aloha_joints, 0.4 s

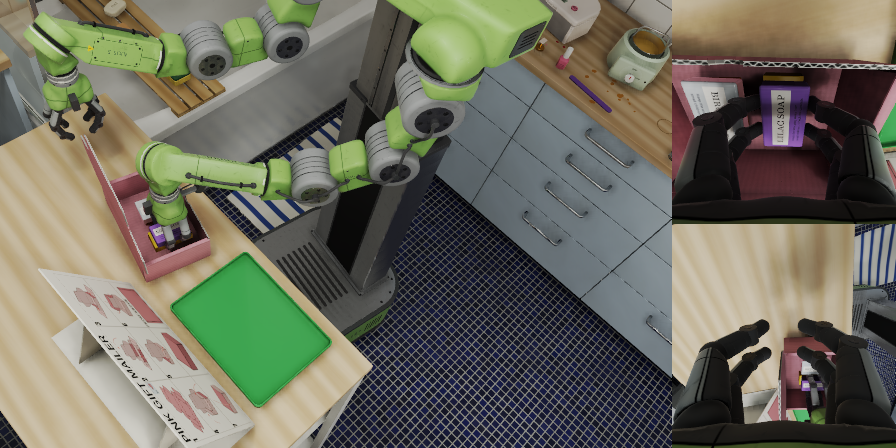R joints 13 12 60 43 114 155 -75, 567 -310 1018, 0 0 -100, -100 8 1, 31, tips 19 -23 146, 18 23 146, -18 24 147, -18 -24 146. L joints -31 11 36 57 133 130 69, 496 -52 882, 0 0 -100, 8 100 0, 45, tips 18 30 146, 18 -31 147, -18 -31 146, -18 30 146. Torso joints 766. Base. Camera 778 657 2157, -41 -35 -84, -80 58 15
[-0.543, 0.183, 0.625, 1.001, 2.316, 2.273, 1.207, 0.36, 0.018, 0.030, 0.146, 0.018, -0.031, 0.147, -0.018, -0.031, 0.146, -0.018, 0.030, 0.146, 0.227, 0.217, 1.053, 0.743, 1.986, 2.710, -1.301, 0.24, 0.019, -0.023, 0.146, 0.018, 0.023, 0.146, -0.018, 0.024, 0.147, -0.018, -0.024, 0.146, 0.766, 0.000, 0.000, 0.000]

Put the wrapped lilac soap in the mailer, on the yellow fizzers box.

[-0.544, 0.182, 0.623, 1.002, 2.316, 2.269, 1.209, 0.44, 0.018, 0.036, 0.146, 0.018, -0.037, 0.147, -0.018, -0.038, 0.146, -0.018, 0.036, 0.146, 0.227, 0.218, 1.053, 0.742, 1.985, 2.710, -1.302, 0.24, 0.018, -0.023, 0.146, 0.018, 0.024, 0.146, -0.018, 0.023, 0.147, -0.018, -0.023, 0.146, 0.766, 0.000, 0.000, 0.000]
